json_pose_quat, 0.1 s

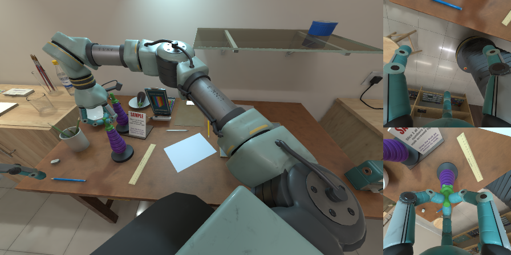R 599 -77 199, 1 0 -100, -88 48 -1, 10, tips 0 -14 131, 11 6 132, -11 6 132. L 480 201 210, 0 0 -100, 0 -100 0, 142, tips 0 82 147, 71 -41 147, -71 -41 147. Base. Head -41 43. Camera 89 -53 550, 55 -48 -68, -66 -75 0
{"right": {"position": [0.599, -0.077, 0.199], "rotation": [0.002, -0.509, 0.861, -0.003], "gripper": 0.010, "thumb": [0.000, -0.014, 0.131], "index": [0.011, 0.006, 0.132], "middle": [-0.011, 0.006, 0.132]}, "left": {"position": [0.480, 0.201, 0.210], "rotation": [0.001, 1.000, 0.000, -0.001], "gripper": 0.142, "thumb": [0.000, 0.082, 0.147], "index": [0.071, -0.041, 0.147], "middle": [-0.071, -0.041, 0.147]}, "base": [0.000, 0.000, 0.000], "head": [-0.719, 0.751]}

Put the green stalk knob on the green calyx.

{"right": {"position": [0.600, -0.079, 0.199], "rotation": [0.000, -0.205, 0.979, -0.004], "gripper": 0.000, "thumb": [0.000, -0.010, 0.129], "index": [0.004, 0.003, 0.127], "middle": [-0.004, 0.003, 0.128]}, "left": {"position": [0.479, 0.201, 0.210], "rotation": [0.000, 1.000, 0.000, -0.001]}}
